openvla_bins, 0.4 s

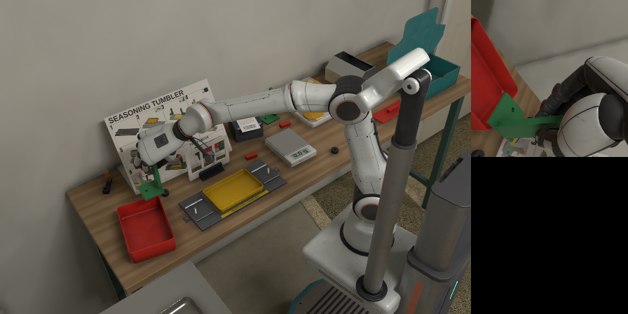R -266 30 1521, -25 35 90, -88 30 -36, 6, tips 22 52 176, 34 78 179, 9 80 177, -14 60 80, -31 60 72. Base. Camera 1218, -7 -75 -66

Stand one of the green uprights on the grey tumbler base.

215 131 126 127 119 120 0 128 128 128 128 128 128 128 128 128 128 128 128 128 128 128 128 128 128
